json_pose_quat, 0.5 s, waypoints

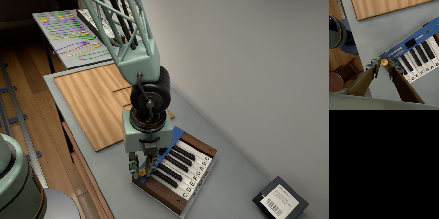R 405 -328 92, 0 0 -100, 89 -46 0, 26. Base. Camera 142 -604 732, 55 48 -69, 74 -66 13
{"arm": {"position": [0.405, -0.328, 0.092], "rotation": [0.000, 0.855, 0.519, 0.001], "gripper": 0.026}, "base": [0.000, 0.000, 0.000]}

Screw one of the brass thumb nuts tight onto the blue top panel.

{"arm": {"rotation": [0.000, 0.991, 0.137, 0.000], "gripper": 0.017}}
